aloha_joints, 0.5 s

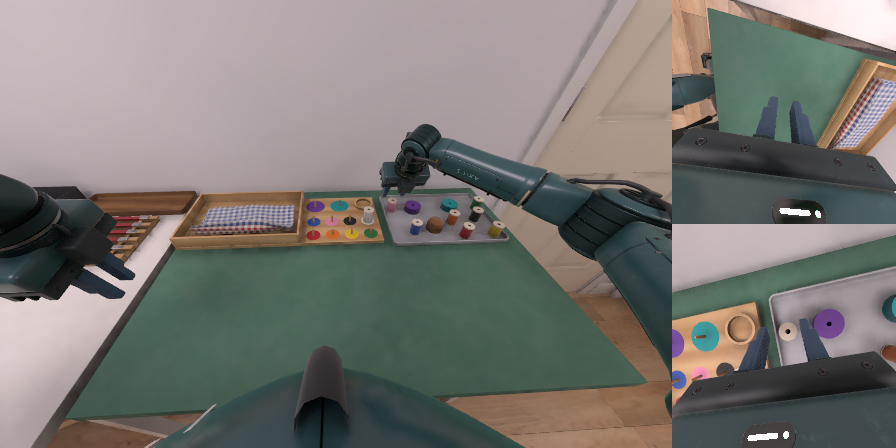R joints 81 33 -79 76 -119 72 44, 656 -196 76, 50 0 -87, 2 -100 1, 42. L joints 98 84 -79 136 -82 97 -37, 318 312 152, 15 0 -99, 99 0 15, 18. Torso joints 283. Base. Camera 113 -4 438, 75 -3 -66, -4 -100 0
[1.716, 1.474, -1.383, 2.382, -1.437, 1.698, -0.654, 0.17, 1.409, 0.578, -1.375, 1.333, -2.084, 1.261, 0.760, 0.38, 0.283, 0.000, 0.000, 0.000]

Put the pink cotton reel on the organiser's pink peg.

[1.716, 1.474, -1.383, 2.382, -1.436, 1.699, -0.654, 0.17, 1.402, 0.580, -1.377, 1.332, -2.097, 1.250, 0.767, 0.38, 0.283, 0.000, 0.000, 0.000]
